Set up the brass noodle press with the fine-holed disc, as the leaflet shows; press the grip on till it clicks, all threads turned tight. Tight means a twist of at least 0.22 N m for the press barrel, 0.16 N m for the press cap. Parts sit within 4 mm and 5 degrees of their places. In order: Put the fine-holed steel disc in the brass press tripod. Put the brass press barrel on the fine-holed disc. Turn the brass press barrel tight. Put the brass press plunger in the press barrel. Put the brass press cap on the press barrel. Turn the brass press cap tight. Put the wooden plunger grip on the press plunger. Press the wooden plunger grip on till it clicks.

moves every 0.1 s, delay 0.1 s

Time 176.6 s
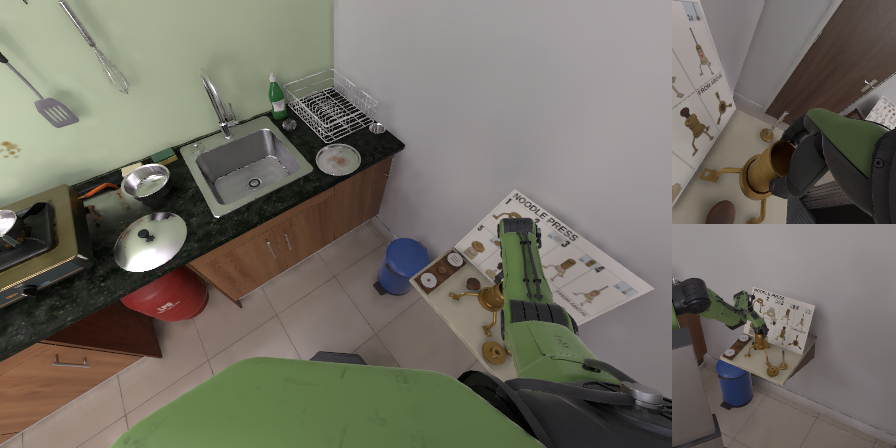C557 R627684313501600498528498404051t514515624i524580625m506580626r489543556e585610281

R500500499498511499500t500499500i499500500m500499500
Rt500497500i499501500m500501500
R500499498499499500500t500496500i500502500m500502500
R500499498501492500500t501496500i500503500m500503500
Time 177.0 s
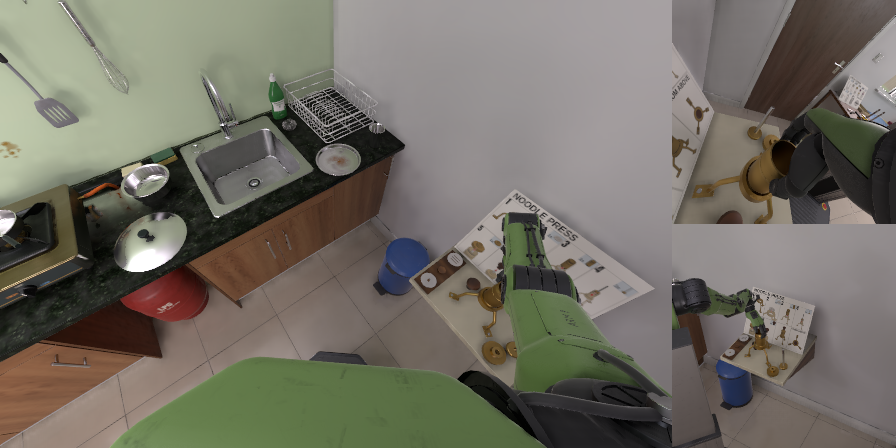C557 R627684313501600495513495401055t513512624i524582626m506582626r489543556e585606286

R500499498503482501500t501496500i500503500
R499500497504474502500r500499502
R501500498506465504500r500499505
R502500499506455505500t501500501r500499505
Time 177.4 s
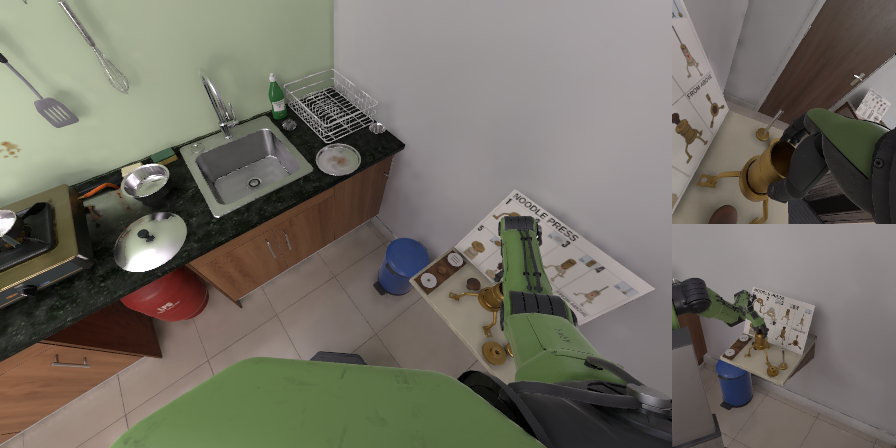C557 R627684313500600500541500409062t514508624i524585625m506585626r489542557e585616270

R501500500505448504500r500499506
R500500501503447502500t501501500r501499505
R500500502502447500500r501499504
R499500502501447497500
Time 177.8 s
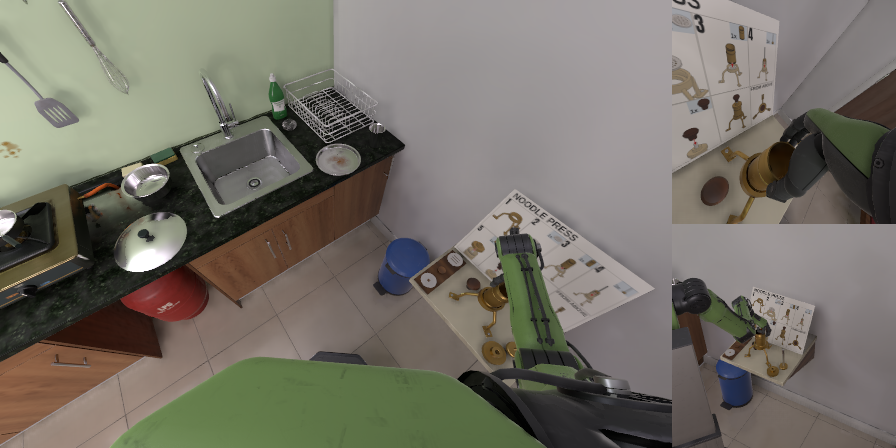C557 R627684313493600503591507460061t515509625i524585625m506585626r490541564e589620248

R498500502500447495500
R498501502500447492500t500502500i500499500m500498499
R498501501501451491500t500505500i500495500m500494499
R497501500502457491500t500505500m500495500
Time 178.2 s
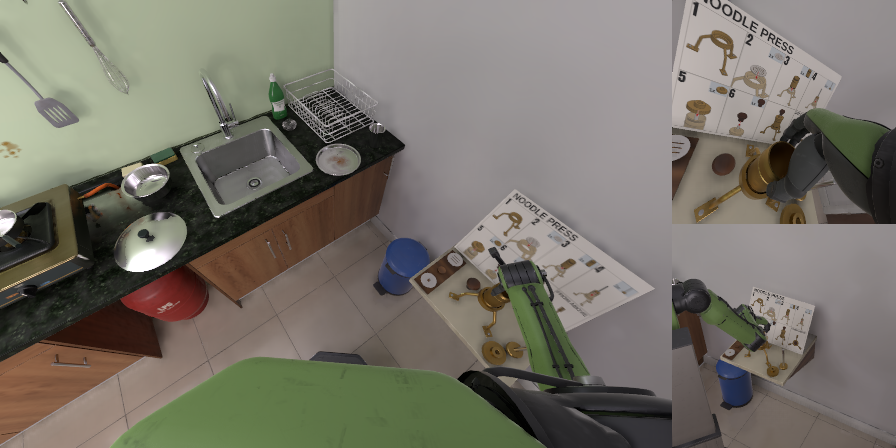C557 R627684313501600499594499535060t515510624i524585625m506584625r490541566e594616231

R498500500502470493500t500505500i500495500m500495500
R499500501501486497500t500499500i500499500m500500501
Rt500512499i500494499m500494498r500500499
R500500501500502501500t502531494i499486498m500485496r500500497
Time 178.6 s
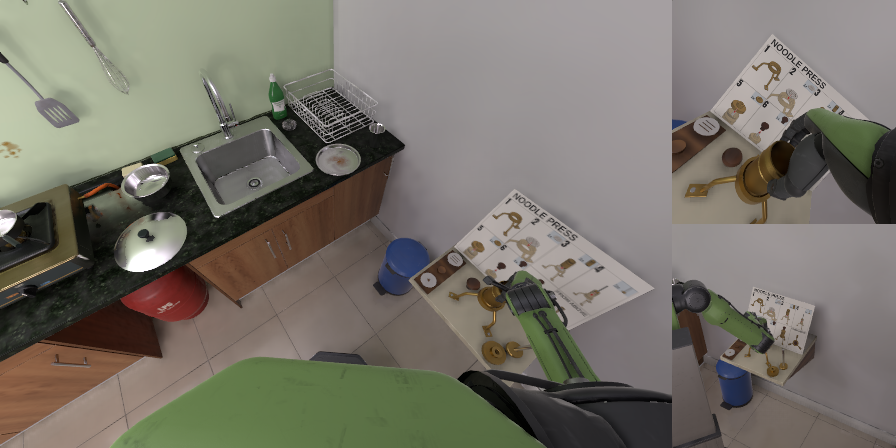C557 R626684313509600503575491565055t515511624i524581626m506581626r490541566e596614225

R501500500500510503500t504546486i498478496m499478493
R501500501499521505500m499478493r500500497
R502500501499530507500i498478496m499477493r500500497
R502500501499536508500t504540488i498480496m500480494
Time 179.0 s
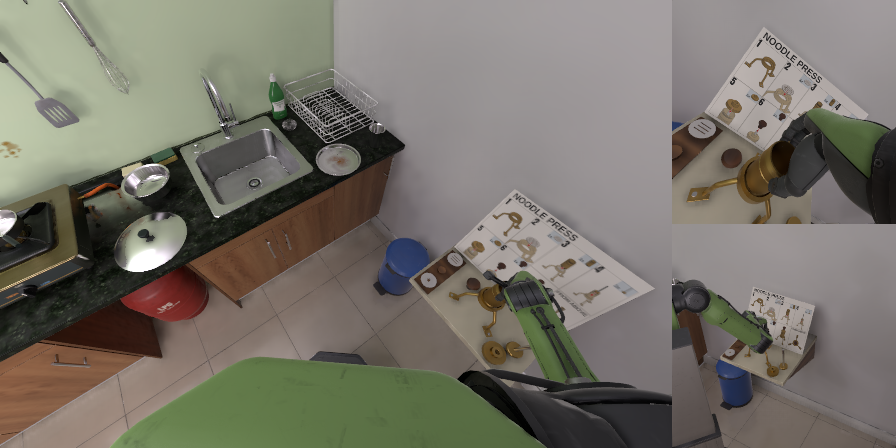C557 R627684313504600501587496549050t515514624i524579625m505579625r490541562e594616231

R502500500500538507500t503535491i498485497m501484496r500500497
R500501500500539506500t502527494i498490498m501490498
R500501499499539506500t502521497i499494500m500493500r500501497
R499501500499539505500t501516498i499497500m500496500
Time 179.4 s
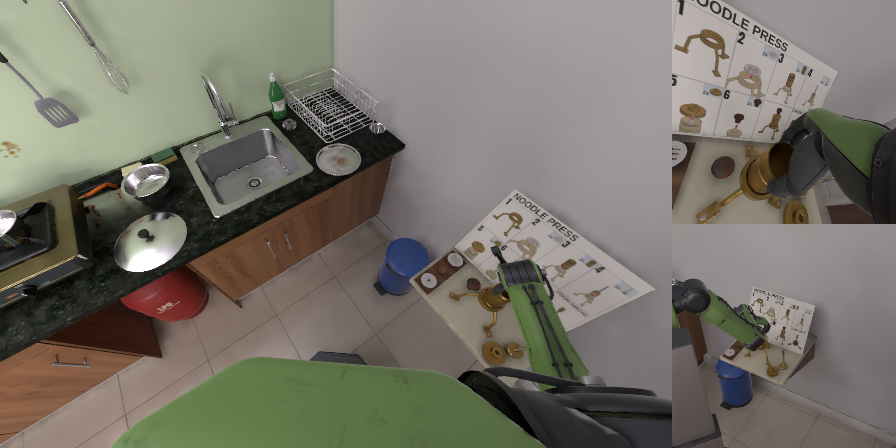C557 R627683313496600502600504496051t515512625i524577625m506577624r490541559e590619242

R499502500499539503500t500512498i499498500m500497500r499501498
R499501501499540502500t501511499i499498500m500498500r499501499
R498500501498540500500t504515499i499496500m500496500
R499500502497539498500t508522497i499492499m500492498
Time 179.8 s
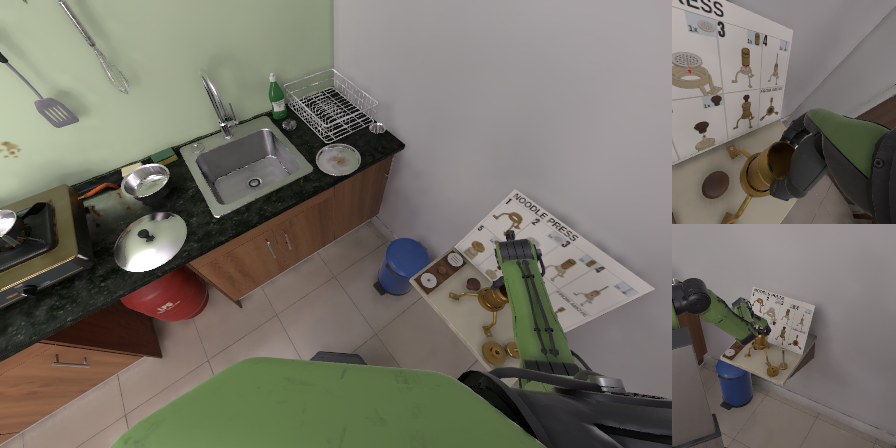C557 R627684312494600504582507442052t511512624i524579625m506578625r490542557e587619257

R500500503496539497500t510532494i498486498m500487497
R500500503495539496500t510532493i498485498m499486496
R501500502495536496500t512530494
R501500502495531497500t516526495i498486498m499487496r500501499
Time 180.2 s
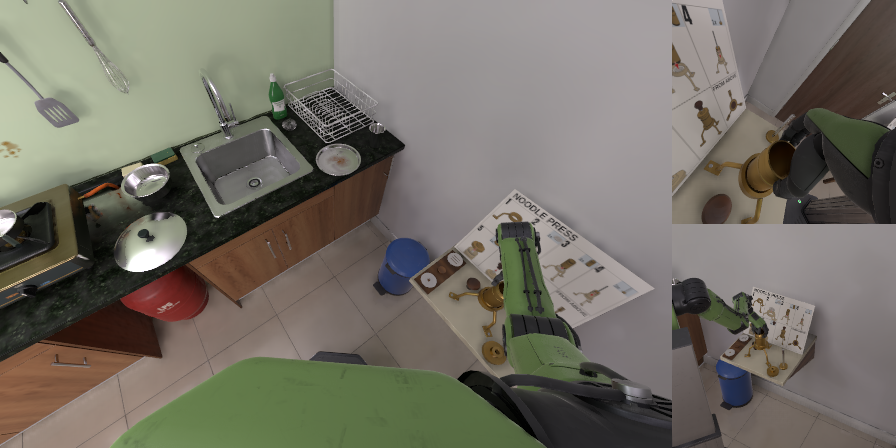C557 R627684313500600500539500408048t506516623i525579626m506579625r489542557e585613276

R502500502496523498500t519522497i498488498m500488497
Rt520517498i497489498m500492498
R505500501500504499500t519514500i497491499m500494499
Rt517510500i497492499m499495499
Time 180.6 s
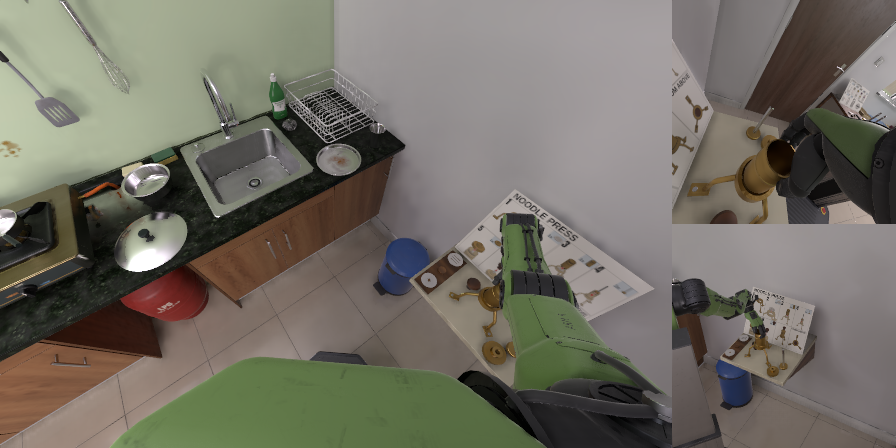C557 R626684313501600494515494401046t505517623i524580625m506577625r489543556e585607285

Rt516509500i498493499
Rt504507499i499496499m500497499
Rt495503499i501499500m501499500
Rt495502499i501501500m501501500
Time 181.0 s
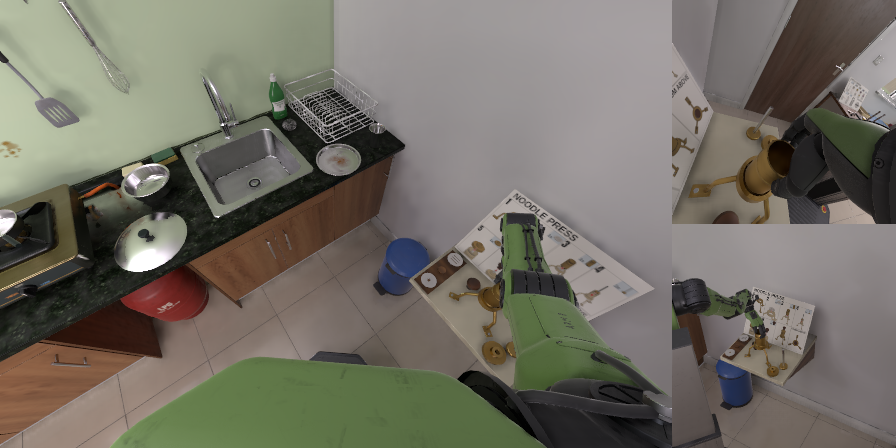C557 R626684313501600495514494401051t510514624i522581625m505578625r489543556e585607285

Rt496500499i501502500m501502500
Rt498499500i500504500m500503500
R500500500t502494500i500507500m500506500r500499502
Rt507493501i500504500m500506500r500498506
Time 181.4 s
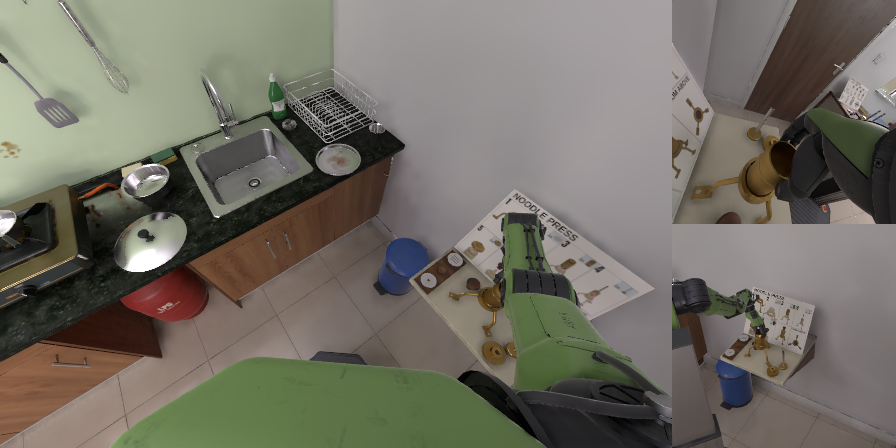C557 R627684313502600495514495401056t504512623i523584625m506582625r489543556e585607285

Rt508495501i500501500r501497506
Rt507498501m500501500r501498507
Rt504500500
Rt502501500r500500503
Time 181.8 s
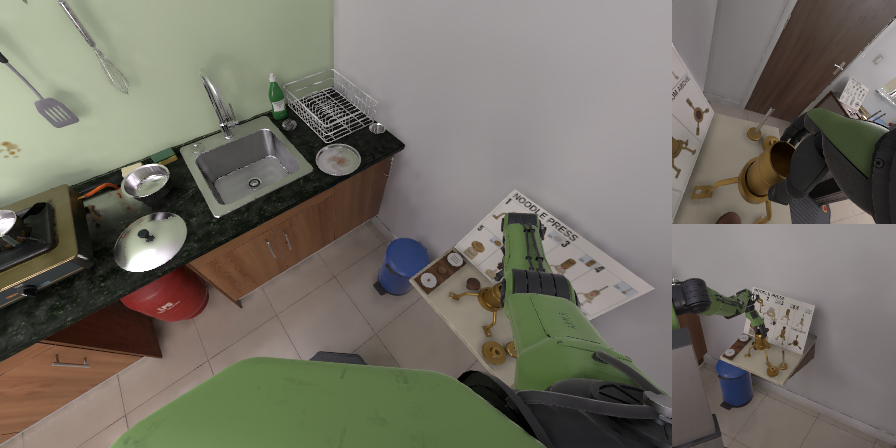C557 R627684313502600495514495401065t513506624i523587625m506587625r490540563e585607285

Rt501501500r500500502
hold
hold
R500495500499495502500
R501490500499489504500
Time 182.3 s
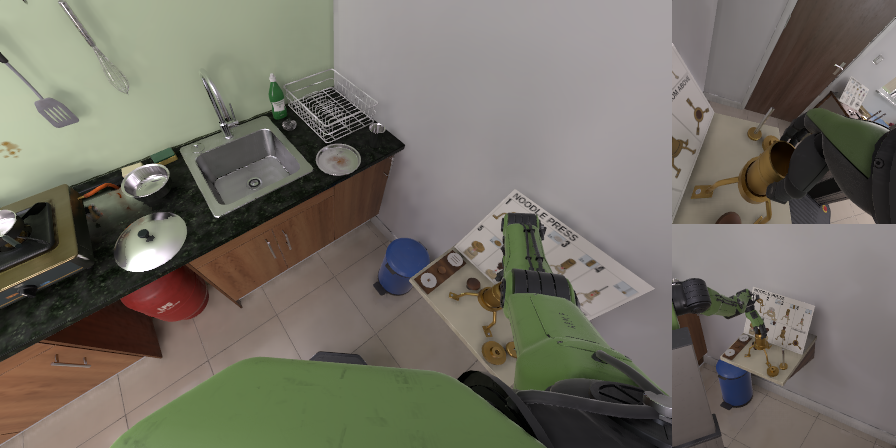C557 R626683313501600495517495402064t514507624i523586625m506586625r490540566e585607284

R501485500500483504500
R501483499502478504500
R500484499503475502500
R500486498505475500500
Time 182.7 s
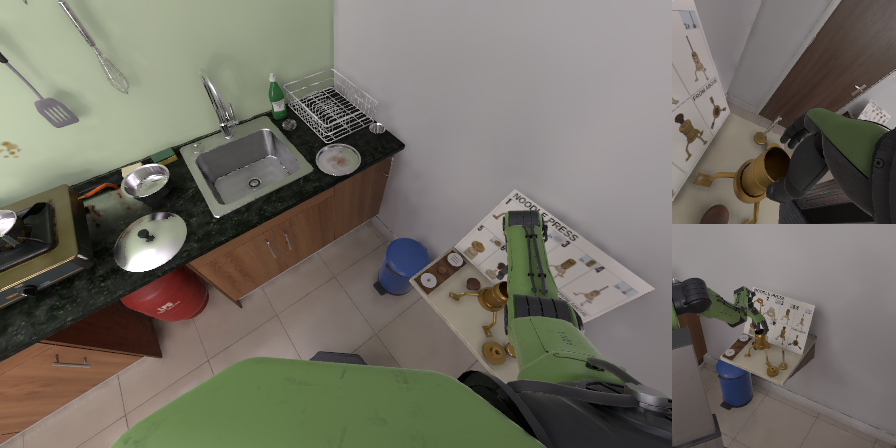C557 R627677313497600496545498411064t514507624i523586625m506586625r490540566e586614272

R501486496505475498500
R503487493504475497500t501505500i500496500m500496500
R506492486503475496500t501512500i500488500m500488500
R510497478501475494500t500512500i500488500m500488500
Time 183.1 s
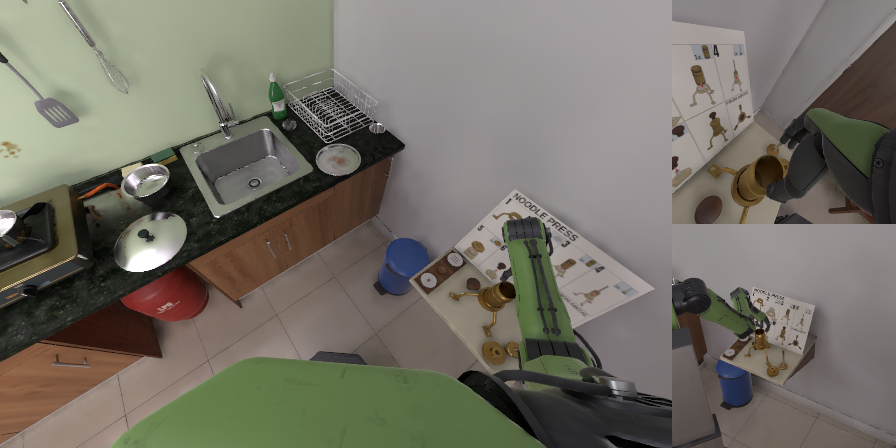C557 R628672310502600502574500433055t515512624i523582625m506582626r490540566e590618254

R515505470500475493500t500506500i500493500m501493500
R518511464500475493500t500511498i500496499m500495498r500500499
R519514462499475493500t500501500i500497500m500497500r499500500
R519513463499475494500t500502500
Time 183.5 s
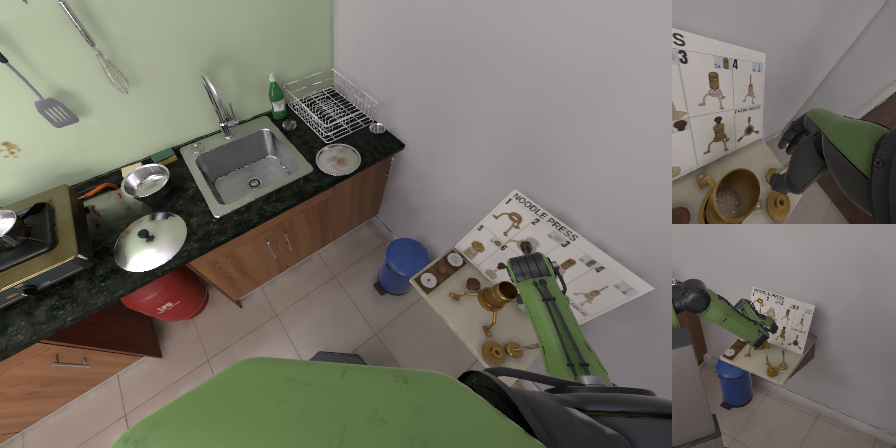C557 R636675296511599503593491464034t515523623i523573625m506572624r490540565e598613231

R518513465497475496500t501510498i500493499m500494499r500500499
R518513466496476498500t500500501i500499500m500499500r500500501
R516515470496482500500t501508499i500495499m500495499r500500499
R513516476497488501500t499495501i500503501m500503501r500500501
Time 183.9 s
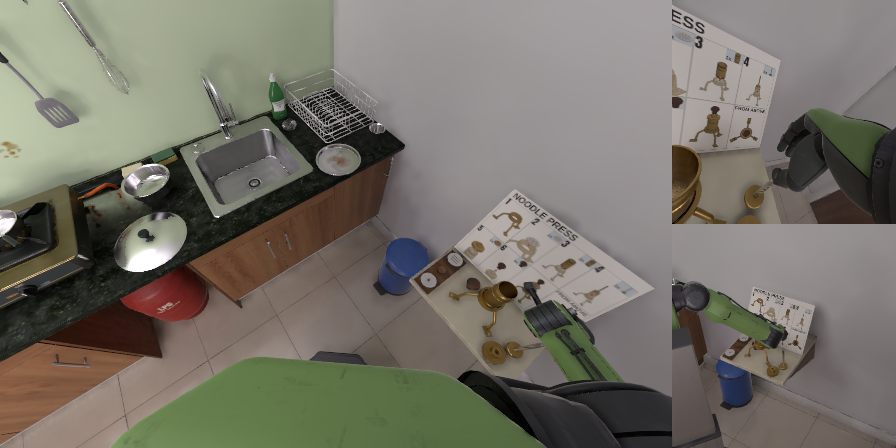C557 R643681282513599503599487497028t515526624i523569625m506569625r490540566e605601216

R507516486498496502500
R503514495498502502500
R500509500
hold
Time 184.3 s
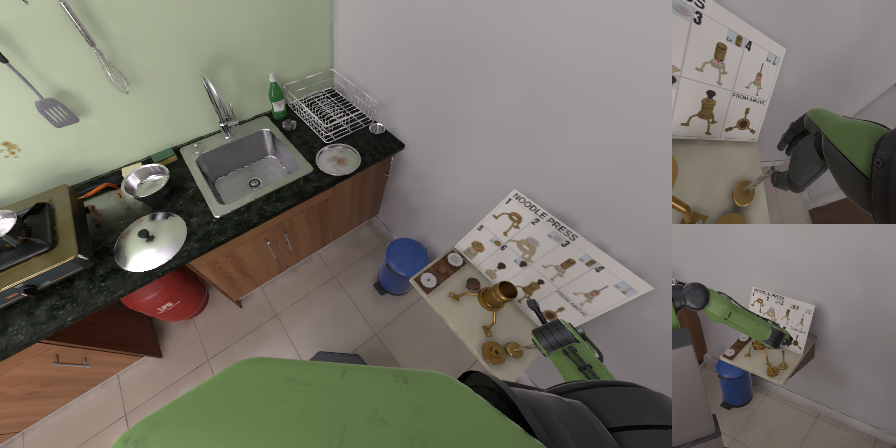C557 R645687278511599500599489499033t515523624i523571626m506571625r490540566e603603215

R500500500
hold
R500501500500501500500t500504500i500495500m500496500
R500506500500504501500t500505500i500494500m500495500
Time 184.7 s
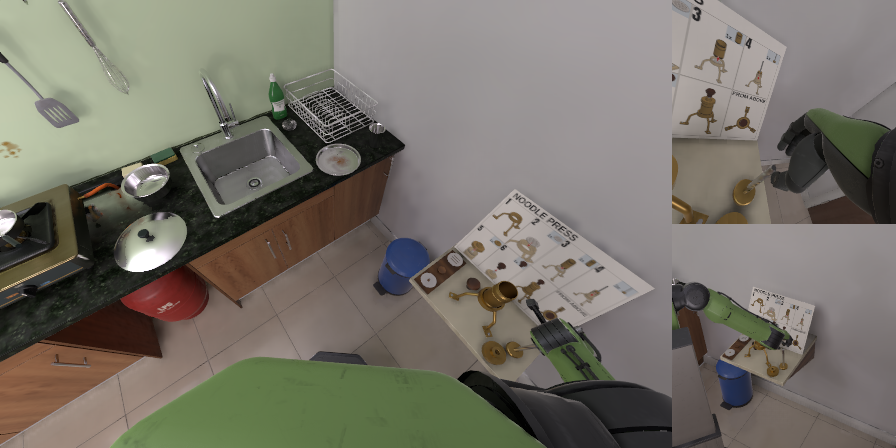C557 R645687278511599500599489498032t515523624i523571626m506571625r490540566e603603215

R499513501500508502500i500494500m500495500
R499516500500510502500t500504500m500496500
R500515500500509502500i500497499m500498499r500500499
R500513500500507502500i500499500m500498500r500501500
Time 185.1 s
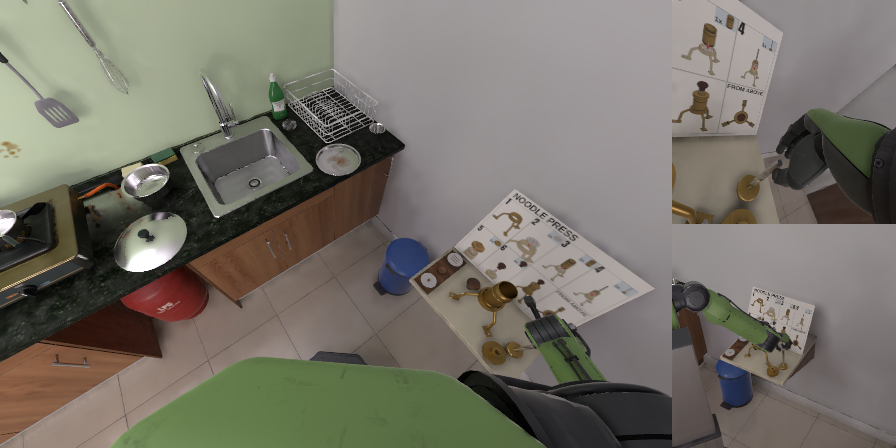C557 R645693278508600499599492486021t515529624i523564625m506565625r490540566e599609219

R500510500500505501500t500502499i500498499m500498499r500500499
R500505500500503501500t501508498i500496499m500496499r500500498
Rt500499500i500501500m500500501r500499500
Rm500501501r500500501
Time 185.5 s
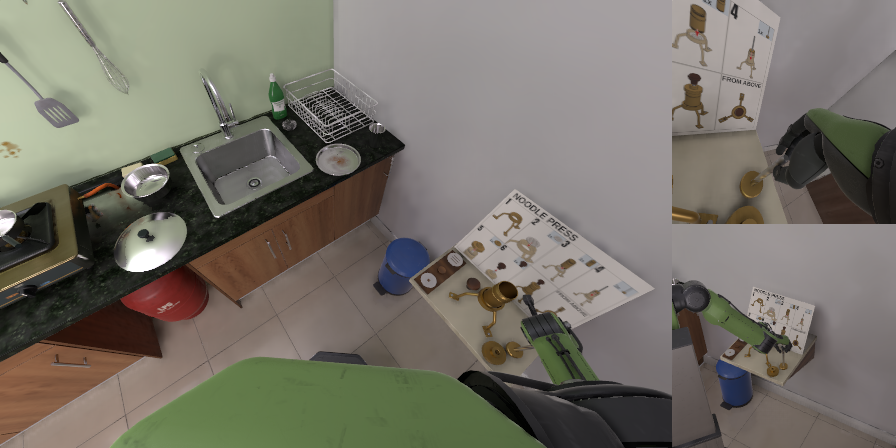C557 R645696278507600499598493482013t516534623i523561625m506562624r490540565e597611222

R500500500t499499502i500499501m500498501
Rt500502501i500496500m500495500
Rt500504500i500495500m500495500
Rt500506500i500495500m500495500
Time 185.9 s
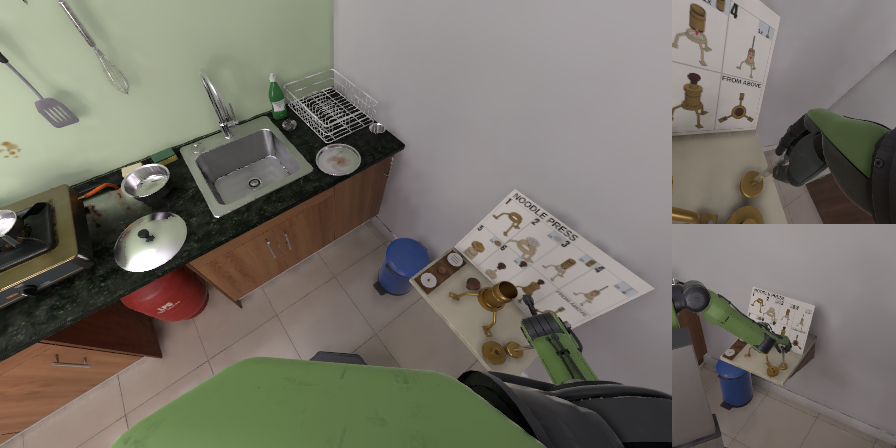C557 R645696278507600499598493482012t515533625i523560625m506559625r490540566e597612222

Ri500495500m500495500
Rt500504500i500495500m500495500
Rt500500499i500495500m500499500
Rt500505498i500498499m500498498
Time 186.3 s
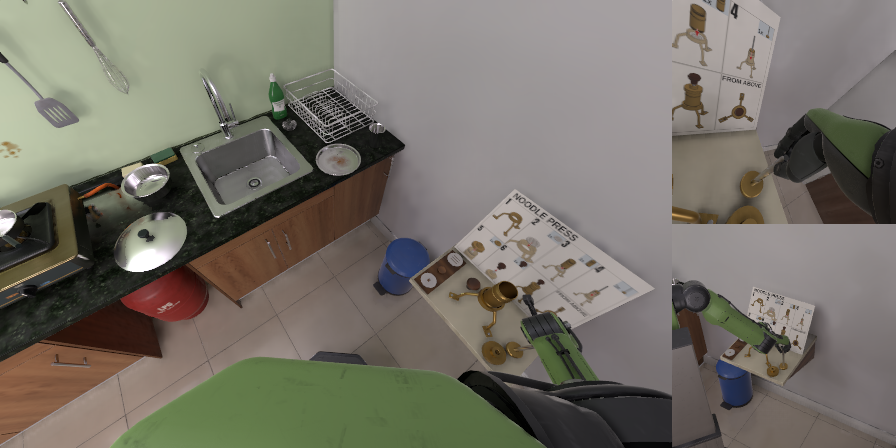C557 R645696278507600499598493482005t515535625i524556626m506556626r490540566e597612222

Rt501511497i499496498m500495497r500500498
Rt502516495i498495497m500493496r500500497
Rt501512496i499496498m500495497
Ri499495498r500500497
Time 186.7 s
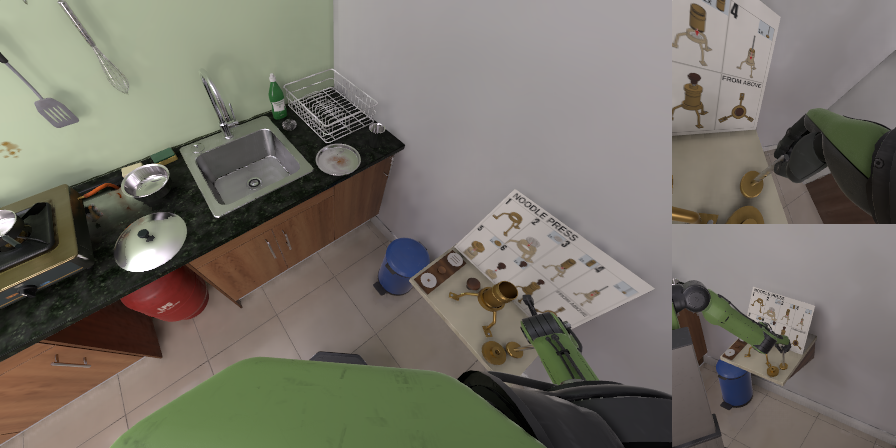C557 R645696278507600499598493482003t515538624i524556625m506555625r490540563e597612222

Rt501510497r500500497
Rm499494498
Ri498494498r500500497
hold
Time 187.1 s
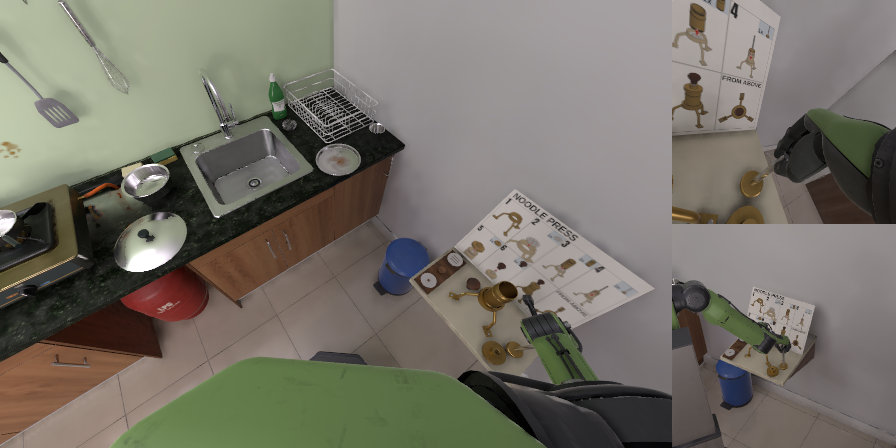C557 R645696278507600499598493482003t515538624i524556625m506555625r490540560e597612222

Rt501511497m500495498r500501497
Rt501511496
Rr500501498
R500498499r500501498
R499490496503498498500
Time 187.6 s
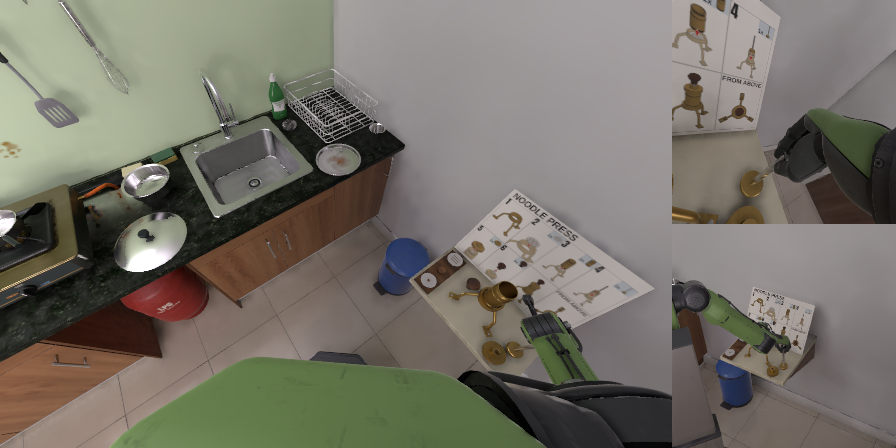C557 R645696278507600499598493482003t515538624i524556625m506555625r490541557e597611222

R497479493505496497500
R495467490507493495500t500512496i499492497r500501500
R494458489508491495500t500514495i498491497m500494497
R495454492506488495500
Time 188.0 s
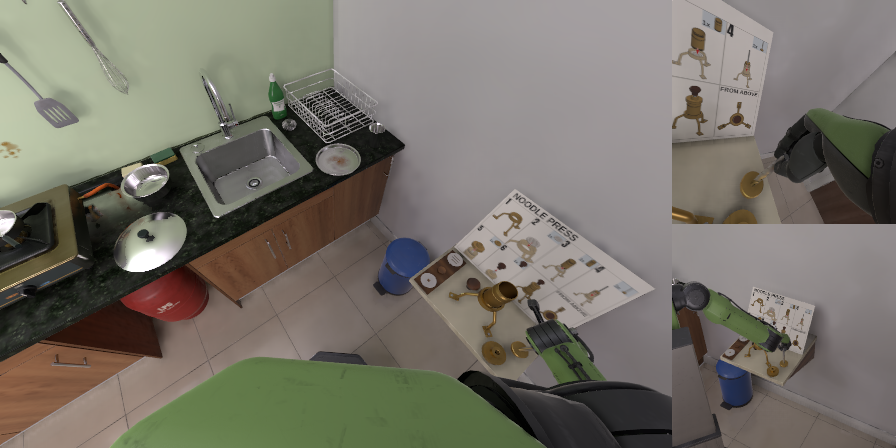C557 R644686275512599507599489488002t515538624i524556625m506555625r490543556e606597211

R496453498503487495500
R497452510498487493500t501514495
R497452521495488489500
R499456529495494487500
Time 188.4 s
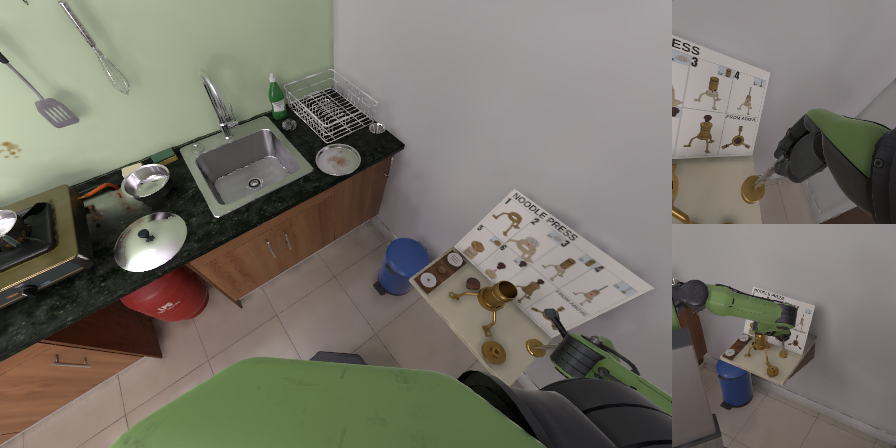C557 R643666276519597512598480506002t515538624i523556626m506555625r490543556e621572217

R500461532496501488500
R497470532498506493500
R492477531498508498500
R486482532498507502500
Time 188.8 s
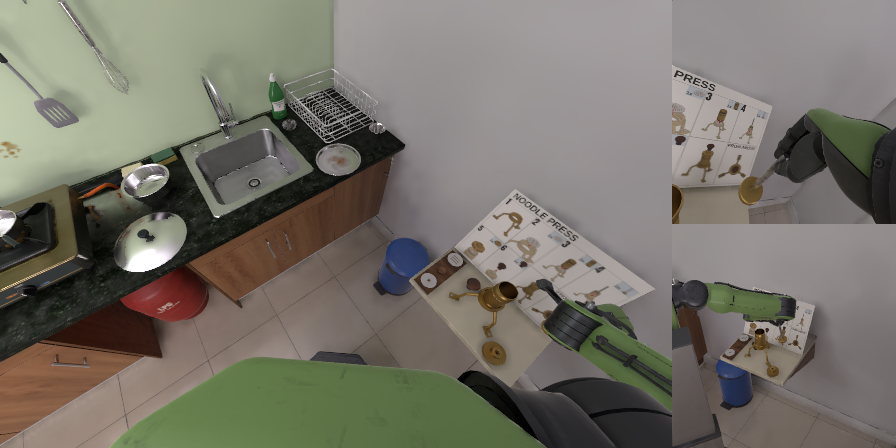C557 R643651289532594506594467505002t515538624i523556626m506555625r490543556e617584220

R480484534498506505500
R475485534497504507500
R473485533497502509500
R475486530498500508500
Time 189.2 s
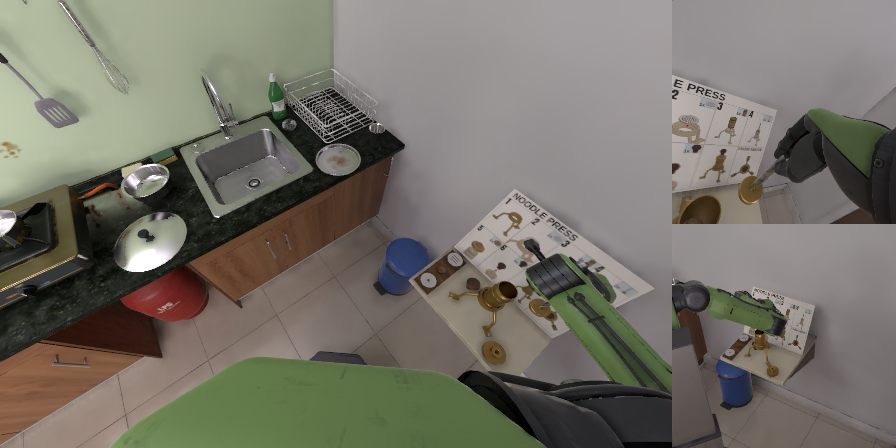C557 R634645303524597500597476499002t515538624i523556626m506555625r490543556e608603231

R478488525499500508500
R485495518500502507500
R491503513500505506500
R496507506500506505500
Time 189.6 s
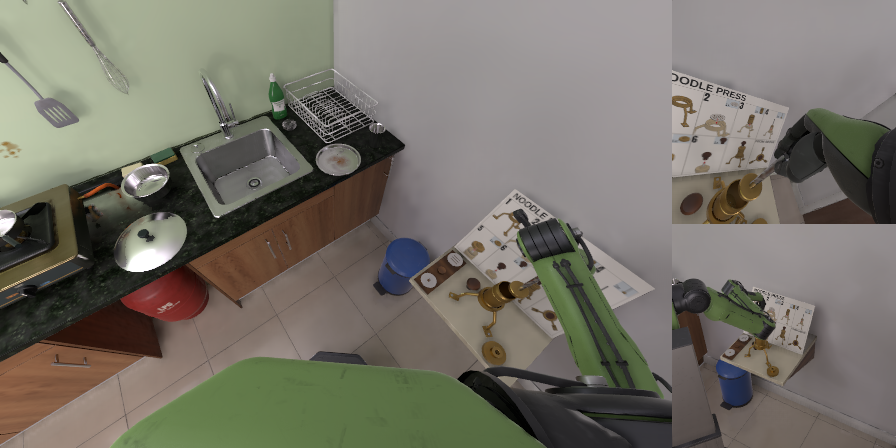C557 R626642312513599498599486497002t515538624i523556626m506555625r490543556e602610241

R499507502500505503500
R501504500
R500501499501501500500
hold
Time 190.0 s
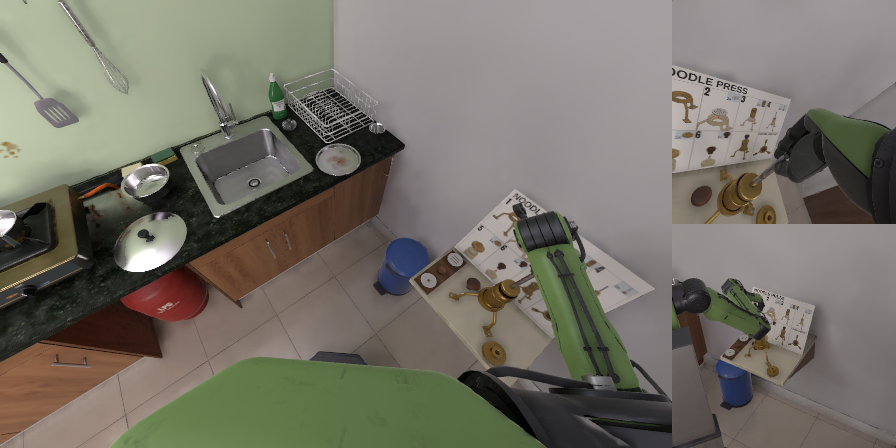C557 R625645313509600497599490492002t515538624i523556626m506555625r490543556e600611243

hold
hold
hold
R500500500
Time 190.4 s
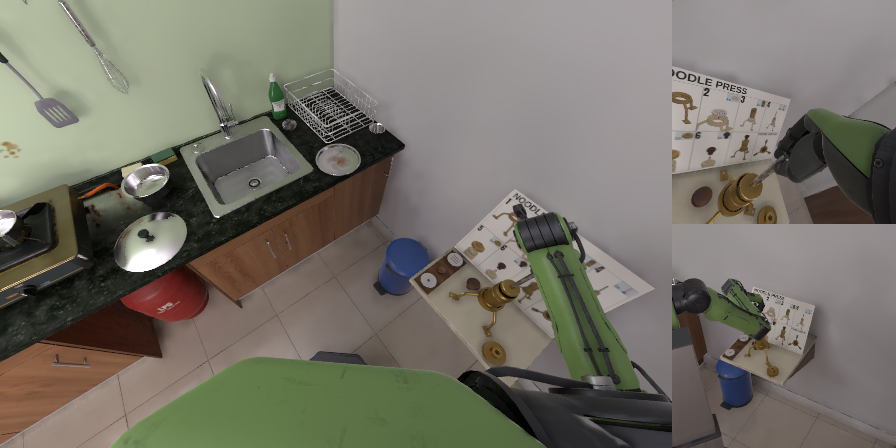C557 R625645313510599498599490491002t515538624i523556626m506555625r490543556e600611243

R501501500
R502501500
R502501500
R501501500
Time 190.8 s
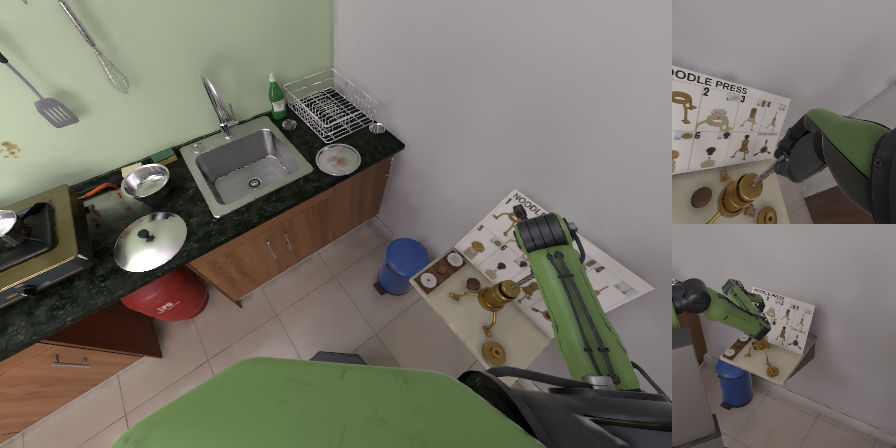C557 R626646313510599498599490491002t515538624i523556626m506555625r490543556e600611243

R501501500
R501501500t500513495i498491496
R500501500
R500501500500499500500
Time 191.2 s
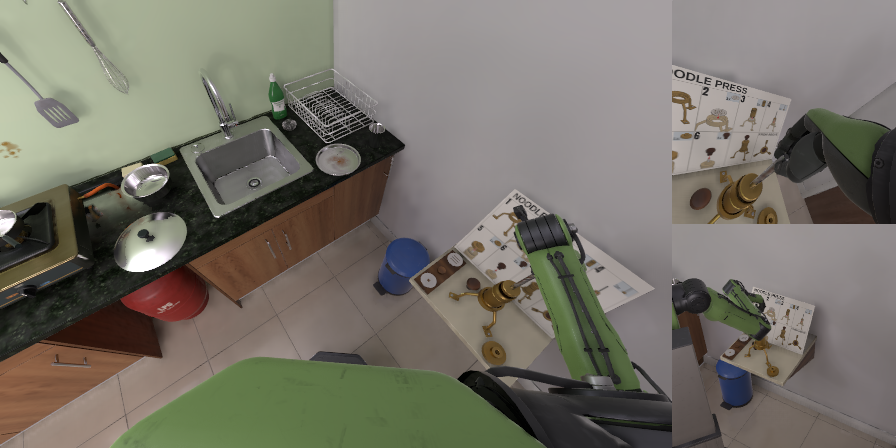C557 R627647314510599498599490491002t515538624i523555625m506555625r490543556e600611243

R499501500
hold
R499500500
hold
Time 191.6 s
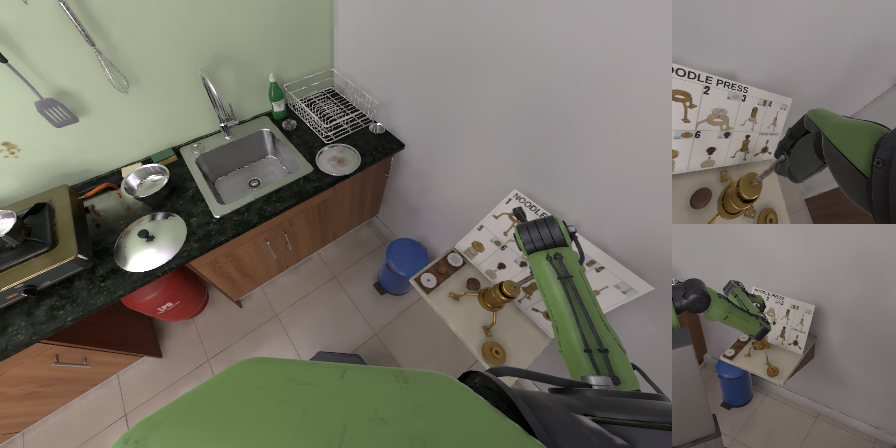C557 R627647313510600498599490492002t515538624i523555625m506555625r490543556e600611242

hold
hold
hold
R499498500
